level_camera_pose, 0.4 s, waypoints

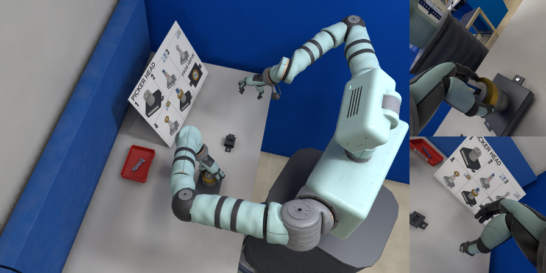R 204 1171 840, 0 100 0, -91 0 41, 54, tips 13 6 104, 18 72 105, 4 72 106. L 55 1303 565, 1 100 0, -88 0 48, 50, tips 13 -8 105, 18 -71 105, 3 -71 105. Base. Camera 1397, 2 87 49, 100 -3 0
R551793460500600500409500541054t500500500i500500500m500500500 L514826391501600500412500548050t500500500i500500500m500500500 B500500500

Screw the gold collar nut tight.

Rt500499500i500501500 L514825392500600500482500598035t498477497i499515499m501509499
